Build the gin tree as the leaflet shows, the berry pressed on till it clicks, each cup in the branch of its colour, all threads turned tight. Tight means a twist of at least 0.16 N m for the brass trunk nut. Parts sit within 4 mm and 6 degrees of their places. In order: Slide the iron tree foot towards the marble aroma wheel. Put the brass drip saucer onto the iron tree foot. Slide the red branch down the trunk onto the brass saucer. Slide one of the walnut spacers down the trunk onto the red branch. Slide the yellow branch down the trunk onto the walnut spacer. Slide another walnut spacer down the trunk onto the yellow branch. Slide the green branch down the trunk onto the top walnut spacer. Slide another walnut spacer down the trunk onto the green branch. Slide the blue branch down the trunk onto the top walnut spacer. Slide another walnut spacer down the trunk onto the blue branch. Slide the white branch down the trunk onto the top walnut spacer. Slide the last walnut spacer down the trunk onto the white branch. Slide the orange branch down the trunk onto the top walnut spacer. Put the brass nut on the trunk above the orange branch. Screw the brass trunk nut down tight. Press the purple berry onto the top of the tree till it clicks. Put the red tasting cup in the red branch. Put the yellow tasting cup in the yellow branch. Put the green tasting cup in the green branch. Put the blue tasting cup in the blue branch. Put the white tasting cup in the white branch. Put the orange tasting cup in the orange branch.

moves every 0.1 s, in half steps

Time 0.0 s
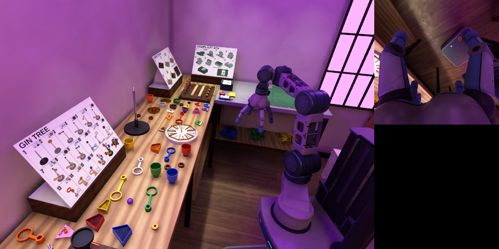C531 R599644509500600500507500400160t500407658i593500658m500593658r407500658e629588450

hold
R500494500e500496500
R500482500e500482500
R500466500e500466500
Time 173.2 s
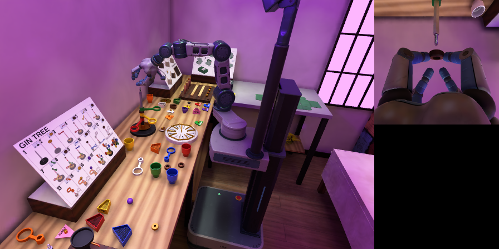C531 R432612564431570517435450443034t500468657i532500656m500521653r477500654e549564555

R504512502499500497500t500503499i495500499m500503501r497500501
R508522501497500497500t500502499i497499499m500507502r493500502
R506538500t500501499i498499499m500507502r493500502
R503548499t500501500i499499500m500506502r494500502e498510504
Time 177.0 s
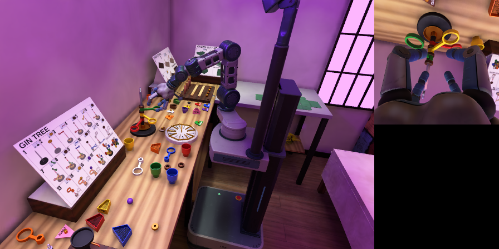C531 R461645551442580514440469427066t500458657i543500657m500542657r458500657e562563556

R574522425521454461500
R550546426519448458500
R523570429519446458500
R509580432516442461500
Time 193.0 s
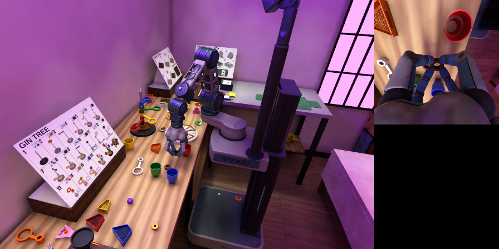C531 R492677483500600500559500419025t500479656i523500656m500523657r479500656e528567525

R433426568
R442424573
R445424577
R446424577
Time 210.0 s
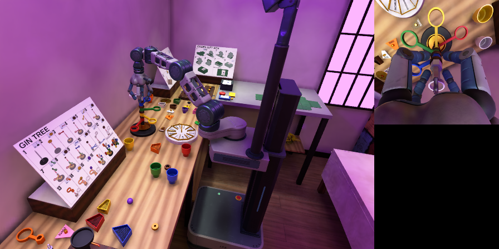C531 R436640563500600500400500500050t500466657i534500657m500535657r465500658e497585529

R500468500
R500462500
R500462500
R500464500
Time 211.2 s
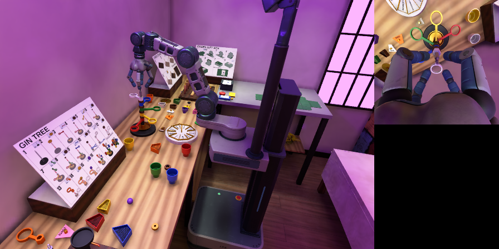C531 R437620563496600501400496498050t500466657i534500657m500535657r465500658e507570539

R512480503503490514500e543488522
R514482504505490515500e552492541
R516482504505490515500e556496549
R515480500505490515500e555500544
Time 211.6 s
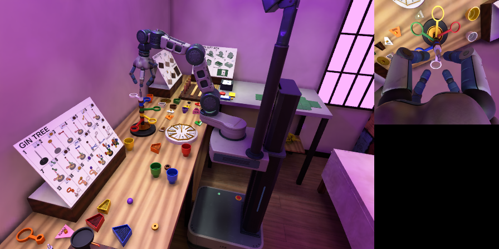C531 R440615564485599504402485489050t500466657i534500657m500535657r465500658e517568546

R514478497504488517500
R516478498504488517500
R529480493511472520500
R544482482522452526500
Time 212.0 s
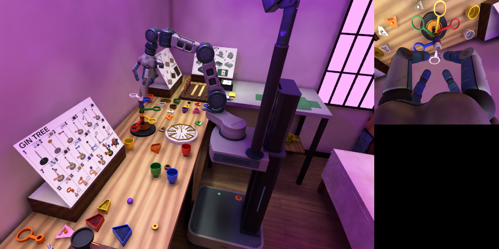C531 R443611564472596507407474476050t500465657i534500657m500535657r465500658e531566551

R554498468528436520500
R557516463532430507500
R546536456534428492500
R542544450533428483500
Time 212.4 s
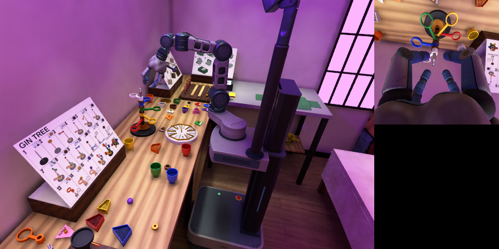C531 R454614556460591510433479429050t500465657i534500657m500535657r465500658e551563552

R543548449531428478500
R542552446530430475500
R538558440526430474500
R536560433522430472500
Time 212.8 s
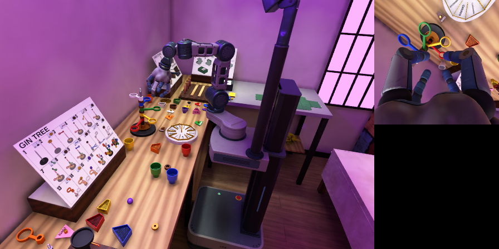C531 R463625545470595512477505403050t500465657i534500657m500535657r465500658e552563551

R536564424520428473500
R534568417516426476500
R531570409512428477500
R529572404509430478500
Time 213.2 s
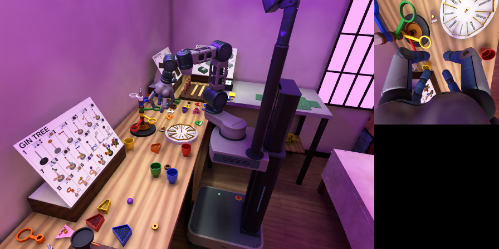C531 R471640527481598511531517407050t500465657i534500657m500535657r465500658e547563548

R528572401506432481500
R528570401503434482500
R526570400501436483500
R523570397498438484500
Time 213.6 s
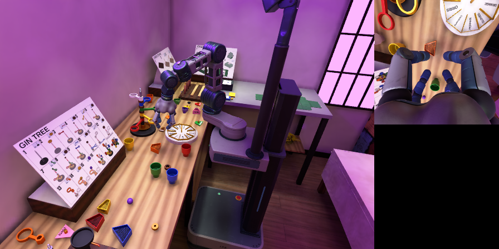C531 R476655506490599508574513434050t500465657i534500657m500535657r465500658e537564539

R521570396497440486500
R521568398496442488500
R520566400493444491500
R516562405492448492500
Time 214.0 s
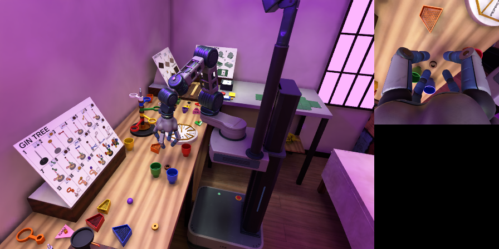C531 R481670484497600504596504472050t500465657i534500657m500535657r465500658e526566525

R512548425492460492500
R507532447493474495500
R503516473496486498500
R500506489
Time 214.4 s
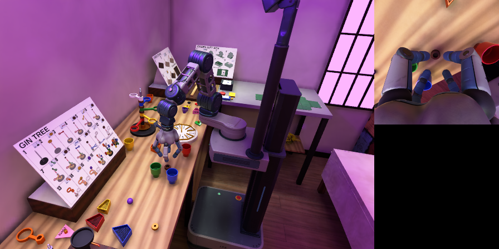C531 R484678473500600501600500493050t500465657i534500657m500535657r465500658e520570516

hold
hold
hold
hold
R499510502
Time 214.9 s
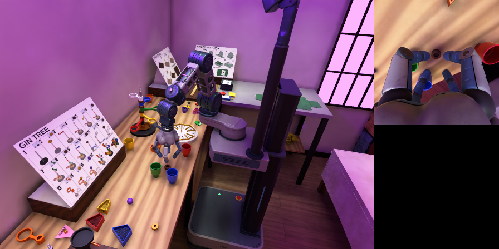C531 R483678472500600500600500494050t500465657i534500657m500535657r465500658e520570516

R499524502
R500546500
R500560500
R500562500e479526476
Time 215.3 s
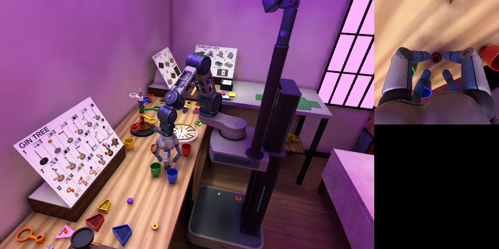C531 R483687472500600500600500494050t500465657i534500657m500535657r465500658e517572512

R499552502
R501534503
R500520500
hold
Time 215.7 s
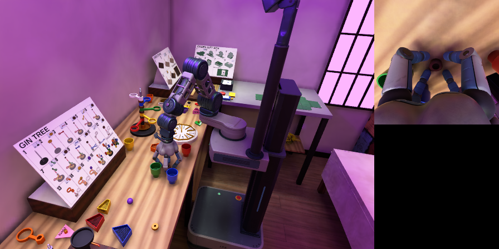C531 R483695472500600500600500494050t500465657i534500657m500535657r465500658e514576509

R500502500
hold
hold
Rt500505500i494500500m500495500r506500500
Rt500511500i488500500m500489500r512500500
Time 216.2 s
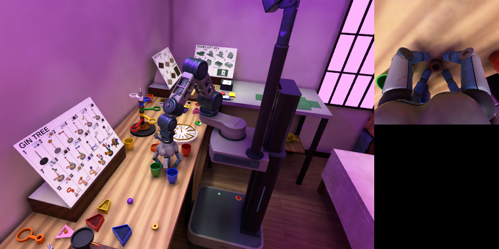C531 R483695472500600500600500494049t500466657i534500657m500534657r466500658e514576509

Rt500511500i488500500m500489500r512500500
Rt500502500i497500499m500497499r504500499
Rt500509496i485500493m500485494r516500493
Rt500517491i474500485m500474486r527500485
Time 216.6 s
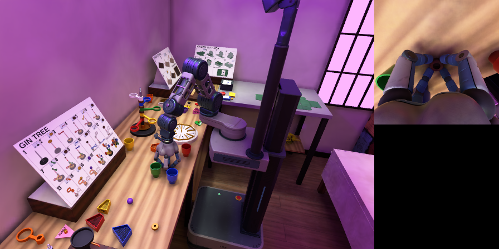C531 R483695472500600500600500494027t500477656i523500656m500523656r477500656e514576509

Rt500523488i466500479m500466480r535500479
Rr534500479
R500498500i467500479
R500486500
R501470503500502500500
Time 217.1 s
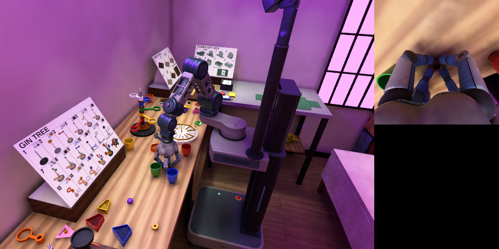C531 R483694472500600500600500494025t500478655i522500656m500522656r478500656e514576509

R502446516500510500500
R499426534500520500500
R487418562500532500500
R474422584500540500500
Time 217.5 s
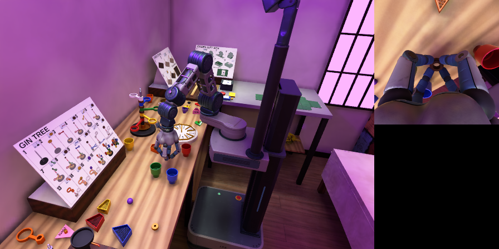C531 R483680479499600500598501480025t500478655i522500656m500522656r478500656e521570520

R462422592501542498500
R455420588501538498500
R452416584501536498500
R452416584501534498500
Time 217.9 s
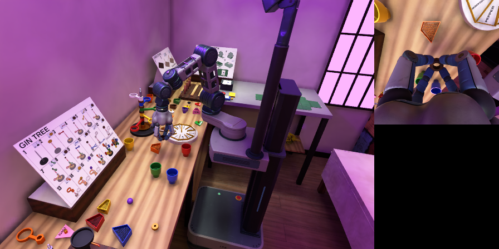C531 R474663498500600499588500453025t500478655i522500656m500522656r478500656e528566534

R452416584500534500500
R451416582502534501500
R449414581503532499500
R449416581501532498500
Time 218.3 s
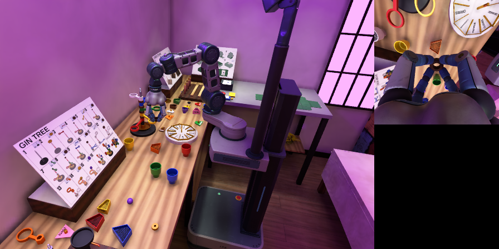C531 R464645515499600499575500433025t500478655i522500656m500522656r478500656e530565540

R449418583501532498500
R450420585503534499500
R447422586502536501500
R445426586500536500500
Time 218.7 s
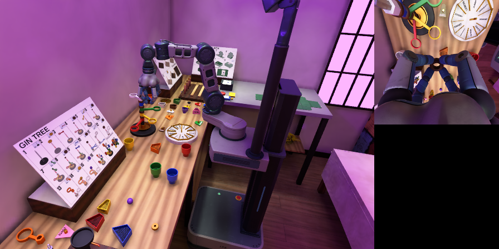C531 R453627533500600500556500417025t500478655i522500656m500522656r478500656e525566543

R446434588500536500500e441514502
R446444588500538500500e434518503
R445460590500542500500e427526515
R447478597503544499500
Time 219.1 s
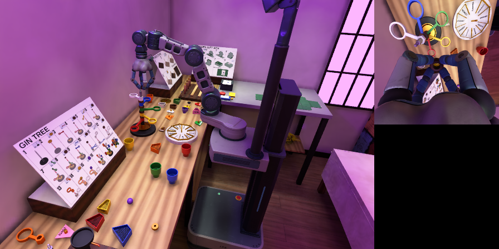C531 R442615551500600499531499405025t500478655i522500656m500522656r478500656e511570544

R456500579503536499500
R470518551502524501500
R486516524502514501500
hold
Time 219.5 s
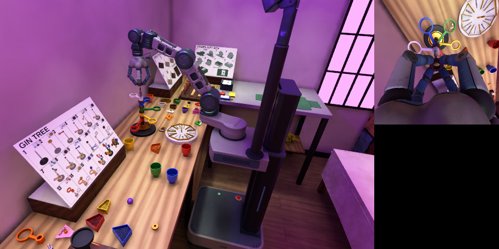C531 R436616563500600500511500401025t500478655i522500656m500522656r478500656e502575548

R499502502
hold
hold
R502512501
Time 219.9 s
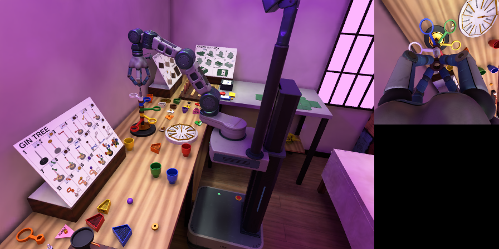C531 R436617563500600500511500401025t500478655i522500656m500522656r478500656e503575548

R502524501
R500536500
R500544500t500519490m500468480r534500478
R500540500
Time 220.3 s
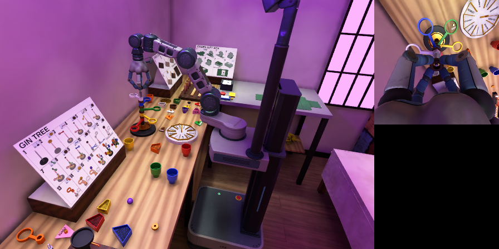C531 R436624563500600500511500401025t500478655i522500656m500522656r478500656e505574549

R500530500
R500526500
R500528500
R500528500
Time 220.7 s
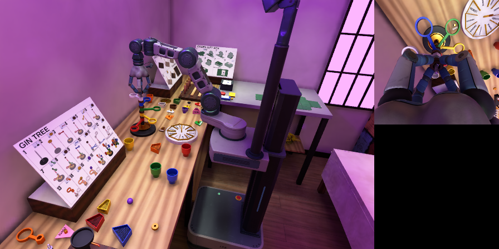C531 R436629563500600500511500401025t500478655i522500656m500522656r478500656e506574550

R500528500
R500522500
R500516500
R500508500
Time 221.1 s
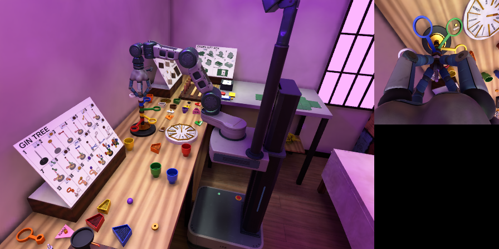C531 R436635563500600500511500401025t500478655i522500656m500522656r478500656e507574550

hold
hold
Rt500510496i482500492m500483492r518500491
Rt500499500i501500500m500499500r501500500
Rt500498500i502500500m500502500r498500500
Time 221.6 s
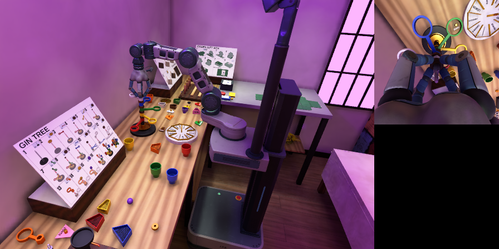C531 R436635563500600500511500401026t500477656i523500656m500523656r477500657e507573550

Rt500496500i504500500m500504500r496500500
Rt500492500i508500500m500509500r490500500
Rt500490501i510500501m500510501r489500500
Rt500493501i508500501r492500501
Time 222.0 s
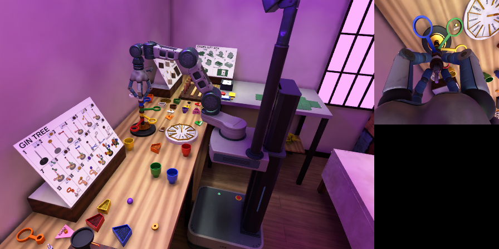C531 R436636563500600500511500401042t500469656i530500657m500530656r469500657e507574550

Rm500504501
R500492500t500499501
R500476500
R502458501
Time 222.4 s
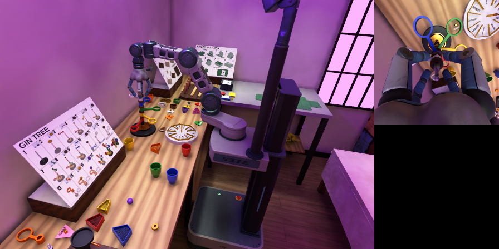C531 R436633563500600500511500401050t500466657i534500657m500534657r465500658e507573550

R500442500e492496488
R500428500e485500485
R499418497
R500424500
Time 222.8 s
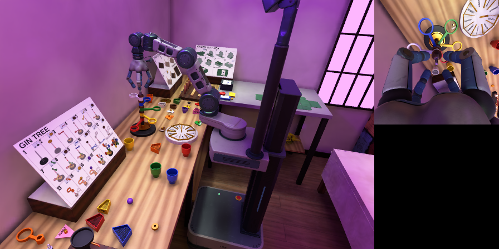C531 R436619563500600500511500401050t500466658i534500657m500534657r465500658e504574547

R502444501
R500468500
R500488500
hold
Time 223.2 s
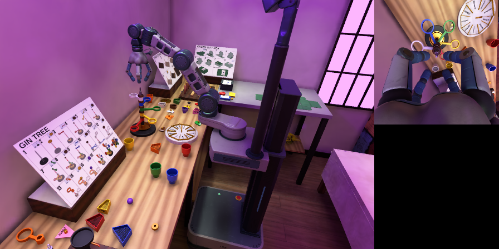C531 R436610563500600500511500401050t500466658i534500657m500534657r465500658e499576547

hold
hold
B499500499
B497500493
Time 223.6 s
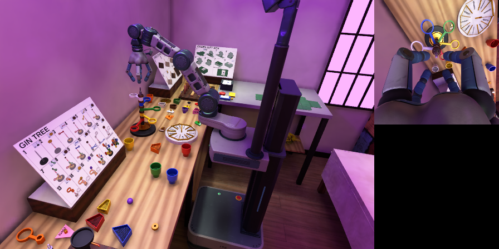C531 R437611564500600500511500401050t500466658i534500657m500534657r465500658e500576547

B495500485
B492500476
R501500503 B489500469
B487501462
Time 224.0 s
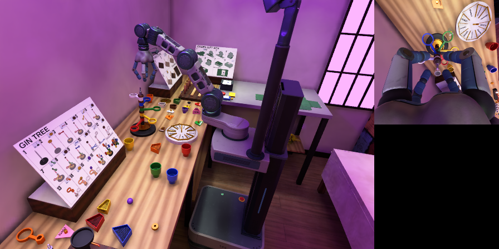C531 R445611574500600500503500400050t500466658i534500657m500534657r465500658e505576552

B485501455
R501500503 B482501449
B479501444
R502498501 B478501438
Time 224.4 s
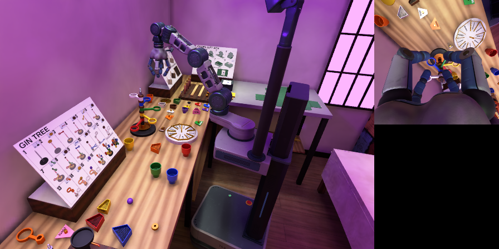C531 R465610595500600500486500401050t500466658i534500657m500534657r465500658e520576562

B476502433
B475502429
B474502427
B472502425
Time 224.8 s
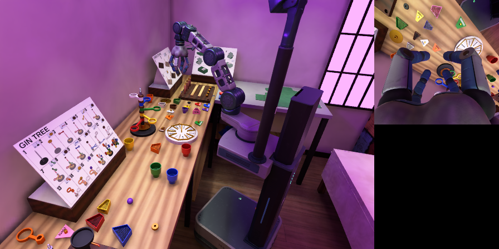C531 R498610617500600500464500407050t500466658i534500657m500534657r465500658e543576572

R500500500 B471502422
B471502420
B472502419
B472502419
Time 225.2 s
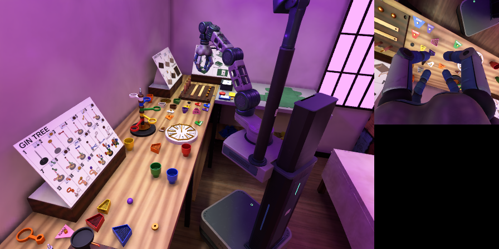C531 R539610631500600500442500418050t500466658i534500657m500534657r465500658e571576577

B471502420
B472502422
B473502425
B474502428
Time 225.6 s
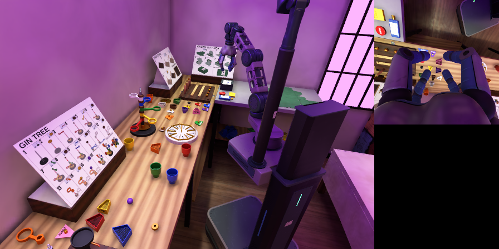C531 R580611635500600500424500435050t500466658i534500657m500534657r465500658e599576575

B476502432
B478502437
B479502443
R498500499 B481502449
